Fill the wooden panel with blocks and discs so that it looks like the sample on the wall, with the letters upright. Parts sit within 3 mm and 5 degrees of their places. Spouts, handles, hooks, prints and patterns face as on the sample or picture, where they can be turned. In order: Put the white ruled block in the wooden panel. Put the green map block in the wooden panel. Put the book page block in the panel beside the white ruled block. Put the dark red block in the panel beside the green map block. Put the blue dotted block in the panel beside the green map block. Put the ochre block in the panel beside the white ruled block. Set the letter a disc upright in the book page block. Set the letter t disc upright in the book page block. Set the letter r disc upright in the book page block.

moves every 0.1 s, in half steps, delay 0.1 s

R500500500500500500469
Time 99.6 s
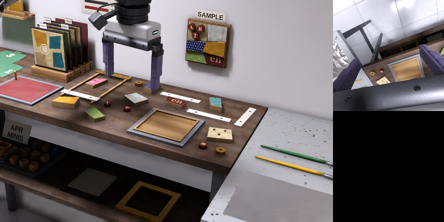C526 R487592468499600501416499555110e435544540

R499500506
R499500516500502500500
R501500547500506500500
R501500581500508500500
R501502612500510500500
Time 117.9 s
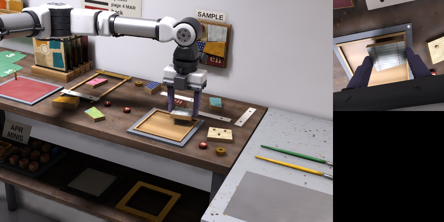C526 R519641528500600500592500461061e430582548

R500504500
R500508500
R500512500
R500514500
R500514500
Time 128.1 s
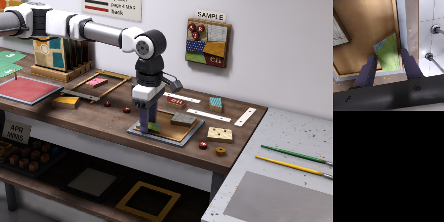C526 R495646516500600500463500407041e414585556

R500494500
R500484500
R508468498500498500530
R520450498
R550450494500494500500
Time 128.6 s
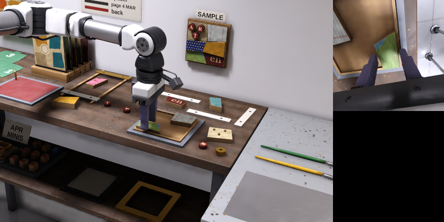C526 R496643516500600500463500407042e414583556

R584466492500490500500
R613486486500486500500
R630496487500484498500
R636500486500482498500
R636502486500482498500
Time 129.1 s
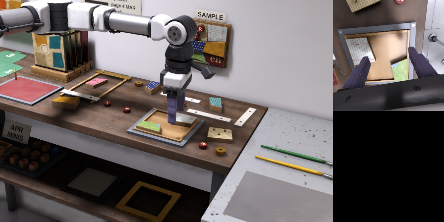C526 R517636514500600500472500404072e433578547

R620510487500484498500
R594526490500488498500
R560534495502492498500
R528532499
R511522502
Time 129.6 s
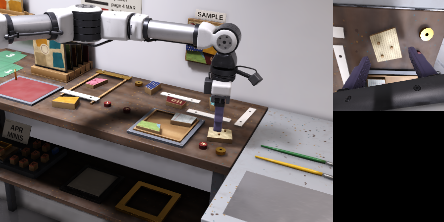C526 R543640512500600500484499401072e454579527

R500512502500500500500
R500504500
hold
hold
R500506500
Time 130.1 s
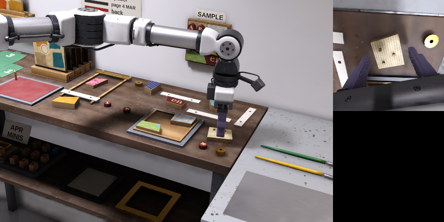C526 R544643512500600500484500401072e455580526

R500512500
R500520500
R500522500500500500460
R500518500500500500460
R500510500500500500460
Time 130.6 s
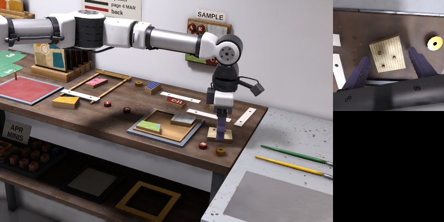C526 R544647512500600500484500401072e455581526

R500504500500500500460
R500500500500500500460
R500500500500500500490
R500500500500500500490
R500500500500500500490
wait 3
R500492500
R498480500
R493460505
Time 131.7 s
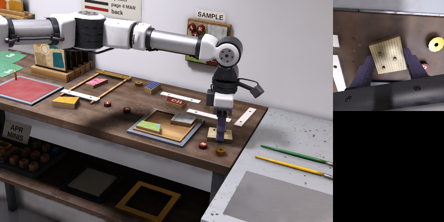C526 R544647512500600500484500401054e455582526

R481446510500504500500
R454448525500510500500e459484551
R425464543500514500500
R403484555500516500500
R393496559500520500500
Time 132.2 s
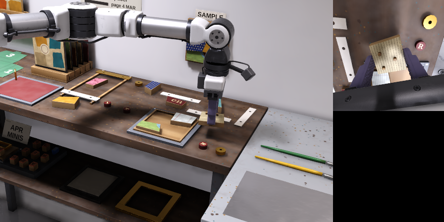C526 R536636516500600500479500402054e447578535

R389502560500520502500
R391504560500520502500
R408506550500516502500
R430510538498514500500
R461516522
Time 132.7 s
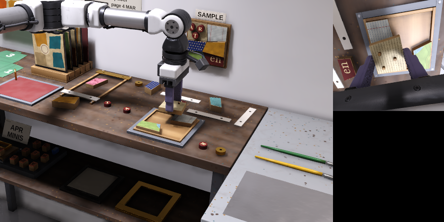C526 R510636530501600501463501407054e422578553

R483520509
R496514503
hold
hold
hold
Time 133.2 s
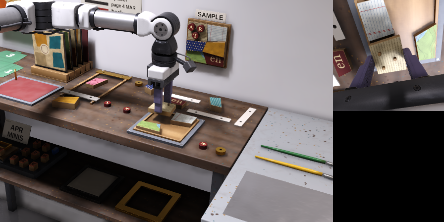C526 R505639533500600499460500408054e416580555

R500502500502502500500
R498506500
R498512500
R498516500
R500518500
R500518500
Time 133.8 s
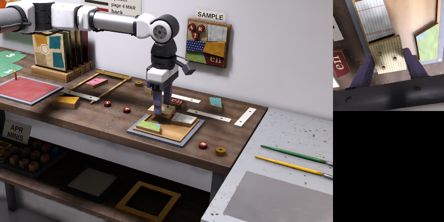C526 R504641533501600500459500409054e416581555

R500518502
R500514502
R503510506
R504506509
R503506507
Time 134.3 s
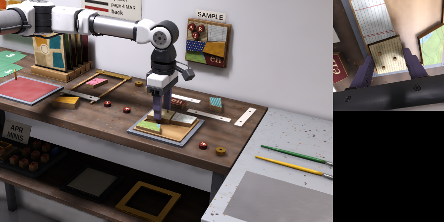C526 R504645534501600500459501409054e416583555

R501504504
R500504500
R500504500500500500500
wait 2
R500504500500500500510
R500504500500500500506
hold
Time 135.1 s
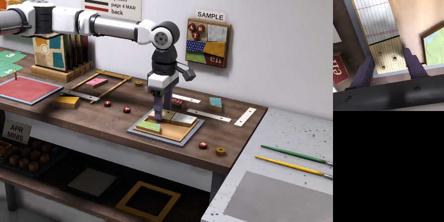C526 R505646535500600500459500409054e416583555

hold
R500502500
hold
R500492500
R500482500
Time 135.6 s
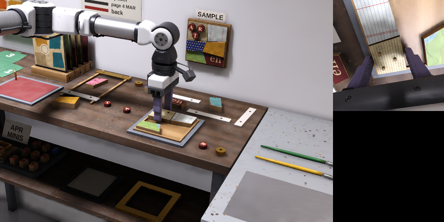C526 R505646535500600500459500409060e416583555

R504464509500502500492
R511450526500504500500
R523452559500510500500e512478498
R539472594500514500500e525486491
R544500610500516500500e534496485
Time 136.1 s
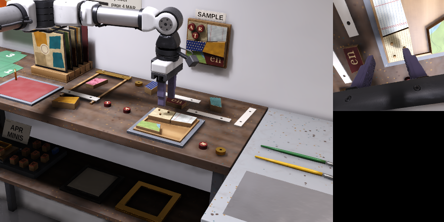C526 R508637542500600500455500411052e417579555

R539520598502514500500e537502483
R527532566502512500500
R515534534
R504526511
hold
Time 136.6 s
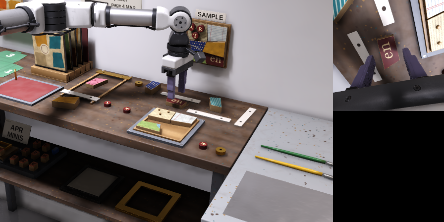C526 R515642560499600500447499415052e425580551

R500502500
hold
hold
R500508498
R498514498
R498520498
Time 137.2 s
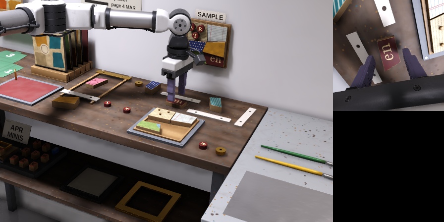C526 R515644560500600500447500415052e425580551

R498520500500500498460
R500518498500500498460
R500512500500500500460
R500504500
hold
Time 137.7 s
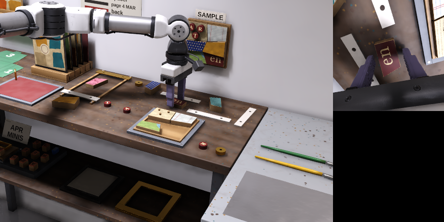C526 R514648560500600500447500415047e424583551

R500500500500500500460
hold
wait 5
R500490500
R500476498
R498454490
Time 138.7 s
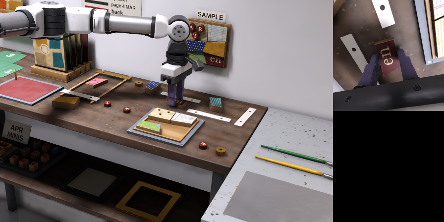C526 R514647560500600500447500415035e424583551

R497442472500498500500
R494450438500496500500
R492470404500496500500
R489490380498496502500
R489496370498494502500e509510494
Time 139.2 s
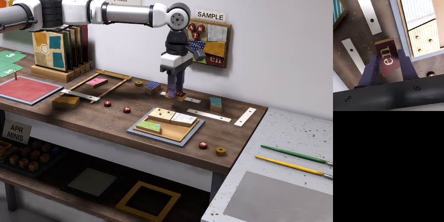C526 R513636549501600501449501414035e423577553

R490500363498494500500
R491502367498494500500
R490506386
R491508410
R496514446500498500500
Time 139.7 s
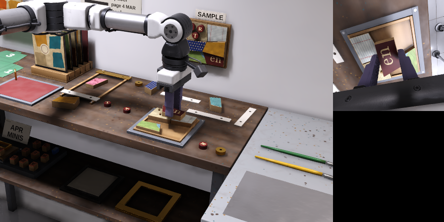C526 R511636517500600500453500412035e427579550

R497518476
R499514496
R500506500
hold
hold
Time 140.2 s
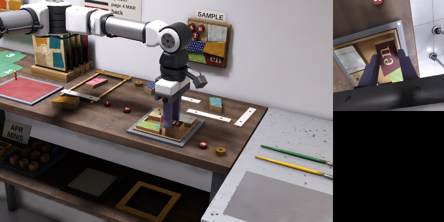C526 R511639510500600500453500411035e429580549

R502502502
R502506502500502500500
R500512502
R500516500
R500518500
R500518500
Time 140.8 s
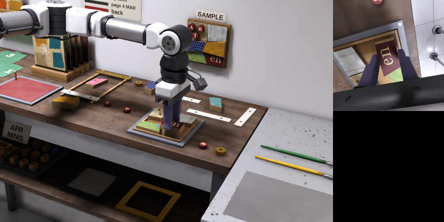C526 R511641510500600500453500412035e429581549

R500516500
R500514500
R499510496
R499508494
R499506494
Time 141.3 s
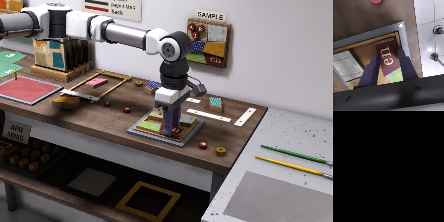C526 R511645510500600500453500412035e429583548

hold
R500502500
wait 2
R500502500500500500510
R500502500500500500506
hold
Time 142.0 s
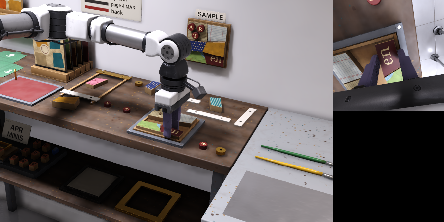C526 R511646509500600500453500412035e429584548

hold
R500494500
R500484500
R499468506500504500509
R496452521500512500500
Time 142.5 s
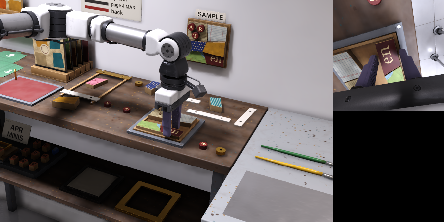C526 R511644509500600500452500412041e429583548

R489452551500528500500
R484468587500548500500
R479486614500564500500
R476498629502574500500
R475500633502578500500
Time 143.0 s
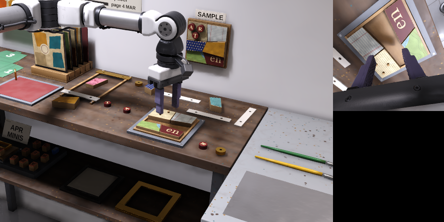C526 R507636528500600500424500435050e422578553

R475500635502578500500
R475500635502578500500
R473500636502578498500
R473500636502578498500
R475500633502578500500
